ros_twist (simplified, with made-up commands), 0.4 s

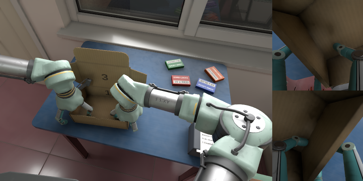R 486 -173 10, 12 0 -99, -4 -100 0, 23, tips 0 -34 137, 10 7 130, -10 7 130. L 489 46 20, 2 6 -100, -5 -100 -6, 88, tips 0 51 147, 45 -26 147, -45 -26 146. Base. Camera 194 -214 620, 58 4 -81, 10 -99 2

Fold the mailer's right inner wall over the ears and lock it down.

right_twist: {linear: {x: 0.000, y: 0.000, z: -0.003}, angular: {x: 0.00, y: 0.00, z: 0.01}}
right_gripper: {position: 0.005}
right_thumb: {thumb_x: 0.000, thumb_y: 0.030, thumb_z: -0.020}
right_index: {index_x: -0.038, index_y: -0.020, index_z: -0.025}
right_middle: {middle_x: 0.039, middle_y: -0.020, middle_z: -0.025}
left_twist: {linear: {x: 0.000, y: -0.001, z: 0.000}, angular: {x: 0.00, y: 0.00, z: 0.00}}
left_gripper: {position: 0.092}
left_thumb: {thumb_x: 0.000, thumb_y: 0.000, thumb_z: 0.000}
left_index: {index_x: 0.000, index_y: 0.000, index_z: 0.000}
left_middle: {middle_x: 0.000, middle_y: 0.000, middle_z: 0.000}
cmd_vel: {linear: {x: 0.000, y: 0.000}, angular: {z: 0.000}}
